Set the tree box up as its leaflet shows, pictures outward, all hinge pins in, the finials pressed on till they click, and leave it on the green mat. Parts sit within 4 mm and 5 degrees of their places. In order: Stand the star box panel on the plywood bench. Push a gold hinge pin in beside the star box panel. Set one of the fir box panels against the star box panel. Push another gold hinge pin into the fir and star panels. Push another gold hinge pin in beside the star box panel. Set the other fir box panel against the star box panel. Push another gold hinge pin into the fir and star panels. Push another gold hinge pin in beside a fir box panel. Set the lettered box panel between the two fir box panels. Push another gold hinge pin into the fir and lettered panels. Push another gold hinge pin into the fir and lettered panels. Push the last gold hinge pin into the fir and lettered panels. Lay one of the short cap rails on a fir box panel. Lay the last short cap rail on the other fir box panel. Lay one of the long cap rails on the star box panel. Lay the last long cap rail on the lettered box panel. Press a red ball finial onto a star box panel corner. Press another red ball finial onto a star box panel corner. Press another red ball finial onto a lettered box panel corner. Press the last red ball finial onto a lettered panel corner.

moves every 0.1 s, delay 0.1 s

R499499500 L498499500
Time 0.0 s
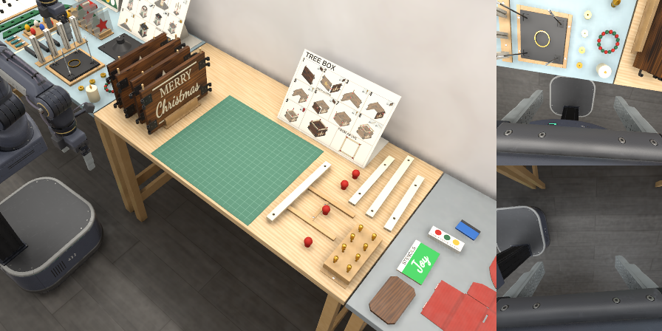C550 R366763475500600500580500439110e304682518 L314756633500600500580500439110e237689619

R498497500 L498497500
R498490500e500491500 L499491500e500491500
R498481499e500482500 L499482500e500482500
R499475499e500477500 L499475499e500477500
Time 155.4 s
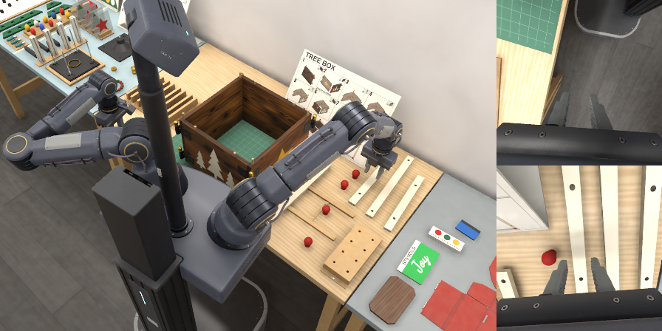C550 R608813499500600499575499434036e564706456 L381791527500600500450500413030e330749470

R499498498
hold
hold
hold
R499511498
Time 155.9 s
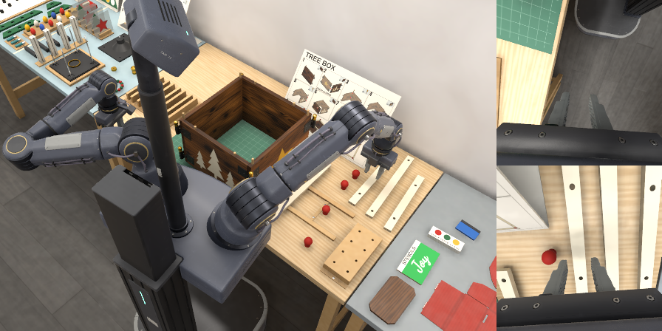C550 R607813499500600499575499434036e564706456 L381791527500600500450500413030e330749470

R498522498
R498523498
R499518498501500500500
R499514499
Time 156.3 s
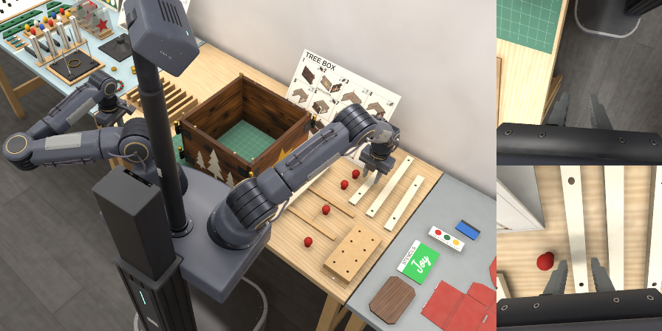C550 R607820499500600499575499434036e565710457 L382791527500600500450500413030e330749470

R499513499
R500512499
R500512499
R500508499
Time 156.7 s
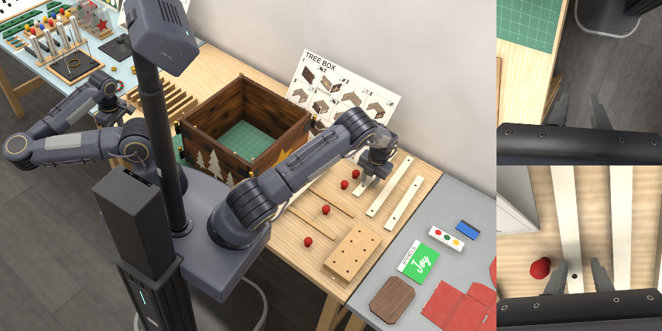C550 R607826499500600500575500434036e566713458 L381791527500600500450500413030e330749470

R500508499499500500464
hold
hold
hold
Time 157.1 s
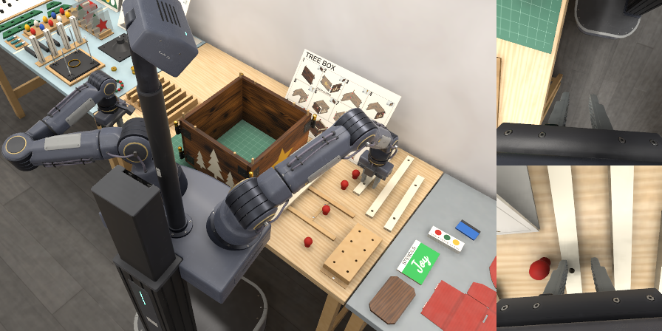C550 R607826499499600500575501434036e567714458 L381791527500600500450500413030e330749470

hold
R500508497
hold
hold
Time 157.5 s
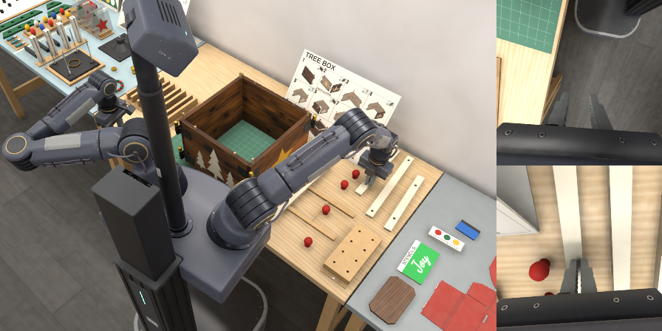C550 R607826499500600500575500434000e567714458 L381791527500600500450500413030e330749470

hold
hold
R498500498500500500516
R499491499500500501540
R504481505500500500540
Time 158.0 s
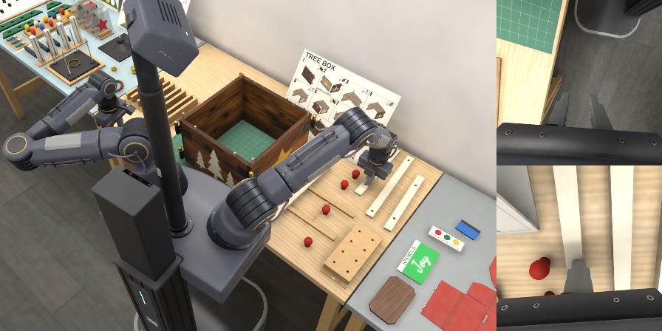C550 R607826499500600500575500434000e566714458 L381791527500600500450500413030e330749470

R507475511500501500540
R511477517500501500540
R515480522
R514486519
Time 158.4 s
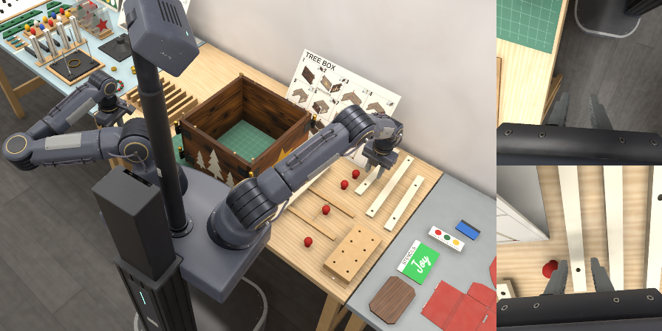C550 R611816504500600500574500433042e565712459 L381791527500600500450500413030e330749470

R509490513
R504495506
hold
R500500499
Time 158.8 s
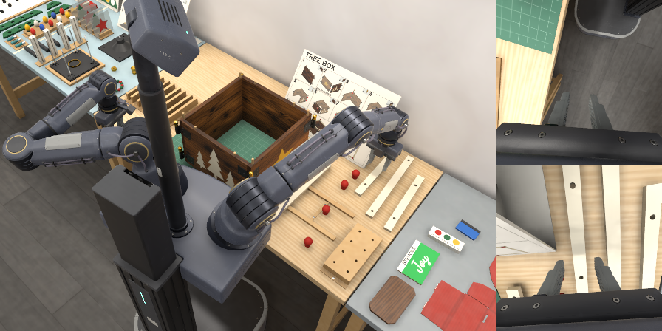C550 R614813509500600500575500433046e565716462 L381791527500600500450500413030e330749470

hold
R500501499
R499511499
R499522498
R499526498
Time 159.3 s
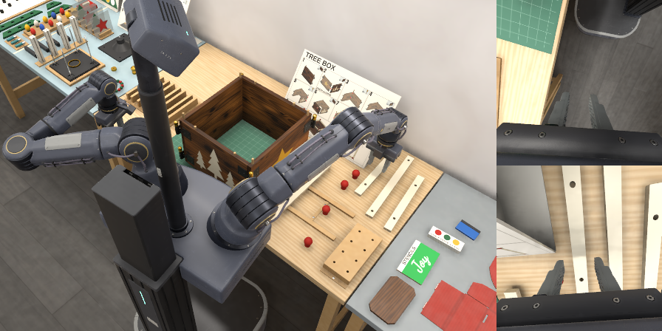C550 R614818509500600499575500433046e566719463 L381791527500600500450500413030e330749470

R500523499
R499520499
R499518499
R500510499
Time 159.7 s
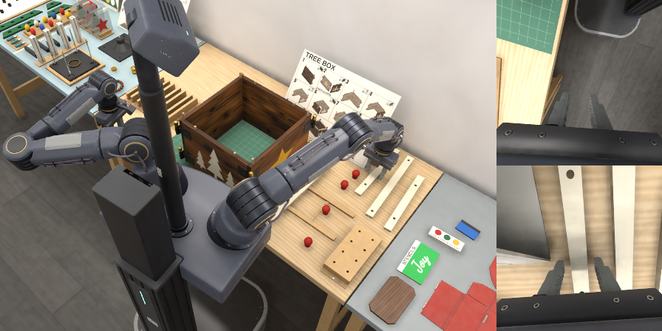C550 R614826509500600500575500433046e567724464 L381791527500600500450500413030e330749470

hold
hold
R500499499501500500460
R500499499501500500460
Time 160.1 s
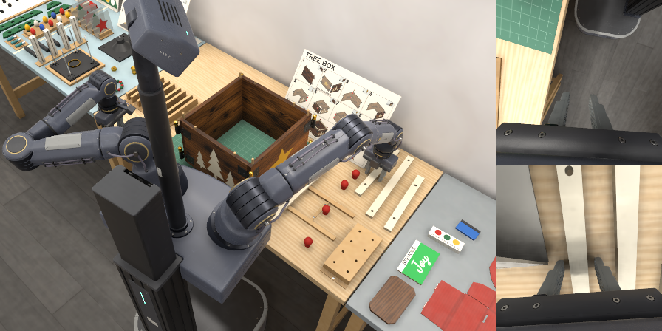C550 R614828509500600500575500433046e567726464 L381791527500600500450500413030e330749470

R500499499500500500460
hold
R499500500500500500469
hold
